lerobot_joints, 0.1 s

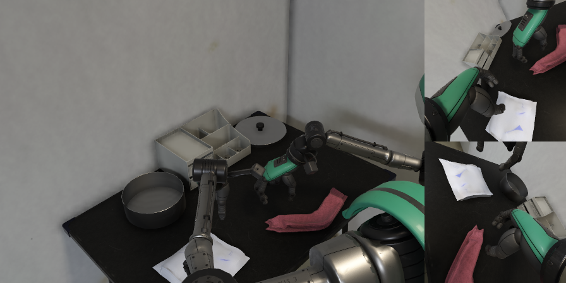R joints 52 8 -50 89 40 -76 0, 515 88 827, -4 -3 -100, 59 80 -5, 52, tips 15 13 124, 24 80 125, 6 81 125, -10 41 66, -21 39 59. L joints 73 78 -66 114 80 -54 8, 505 271 909, -1 -1 -100, -87 49 1, 52, tips 15 -13 125, 24 -80 125, 7 -80 125, -10 -40 66, -21 -39 59. Torso joints 218. Base. Camera -214 663 1679, 72 -38 -57, -51 -86 -7
{"right_j1.pos": 52.3, "right_j2.pos": 8.2, "right_j3.pos": -49.6, "right_j4.pos": 88.6, "right_j5.pos": 39.8, "right_j6.pos": -76.4, "right_j7.pos": 0.1, "right_grip.pos": 55, "right_thumb_x.pos": 15.1, "right_thumb_y.pos": 13.2, "right_thumb_z.pos": 124.5, "right_index_x.pos": 23.7, "right_index_y.pos": 80.4, "right_index_z.pos": 125.5, "right_middle_x.pos": 6.0, "right_middle_y.pos": 80.9, "right_middle_z.pos": 125.3, "right_ring_x.pos": -9.8, "right_ring_y.pos": 40.7, "right_ring_z.pos": 65.5, "right_little_x.pos": -21.1, "right_little_y.pos": 39.4, "right_little_z.pos": 59.3, "left_j1.pos": 72.7, "left_j2.pos": 78.0, "left_j3.pos": -66.4, "left_j4.pos": 114.4, "left_j5.pos": 80.4, "left_j6.pos": -53.7, "left_j7.pos": 7.5, "left_grip.pos": 55, "left_thumb_x.pos": 14.9, "left_thumb_y.pos": -12.9, "left_thumb_z.pos": 124.7, "left_index_x.pos": 23.5, "left_index_y.pos": -80.4, "left_index_z.pos": 125.3, "left_middle_x.pos": 6.5, "left_middle_y.pos": -80.2, "left_middle_z.pos": 125.4, "left_ring_x.pos": -9.8, "left_ring_y.pos": -40.1, "left_ring_z.pos": 65.9, "left_little_x.pos": -21.1, "left_little_y.pos": -38.9, "left_little_z.pos": 59.5, "t1.pos": 218.1, "forward.pos": 0.0, "left.pos": 0.0, "turn_left.pos": 0.0}

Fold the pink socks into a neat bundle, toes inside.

{"right_j1.pos": 53.4, "right_j2.pos": 6.1, "right_j3.pos": -50.0, "right_j4.pos": 85.6, "right_j5.pos": 41.3, "right_j6.pos": -75.8, "right_j7.pos": -2.4, "right_grip.pos": 55, "right_thumb_x.pos": 15.2, "right_thumb_y.pos": 13.3, "right_thumb_z.pos": 124.5, "right_index_x.pos": 23.8, "right_index_y.pos": 80.4, "right_index_z.pos": 125.5, "right_middle_x.pos": 6.0, "right_middle_y.pos": 80.7, "right_middle_z.pos": 125.2, "right_ring_x.pos": -9.9, "right_ring_y.pos": 40.5, "right_ring_z.pos": 64.8, "right_little_x.pos": -21.6, "right_little_y.pos": 39.4, "right_little_z.pos": 59.5, "left_j1.pos": 72.8, "left_j2.pos": 77.9, "left_j3.pos": -66.4, "left_j4.pos": 114.4, "left_j5.pos": 80.3, "left_j6.pos": -54.0, "left_j7.pos": 7.6, "left_grip.pos": 55, "left_thumb_x.pos": 14.8, "left_thumb_y.pos": -13.0, "left_thumb_z.pos": 124.7, "left_index_x.pos": 23.8, "left_index_y.pos": -81.0, "left_index_z.pos": 125.0, "left_middle_x.pos": 6.5, "left_middle_y.pos": -80.3, "left_middle_z.pos": 125.5, "left_ring_x.pos": -9.9, "left_ring_y.pos": -40.1, "left_ring_z.pos": 65.7, "left_little_x.pos": -20.8, "left_little_y.pos": -38.9, "left_little_z.pos": 59.6, "t1.pos": 218.0, "forward.pos": 0.0, "left.pos": 0.0, "turn_left.pos": 0.0}
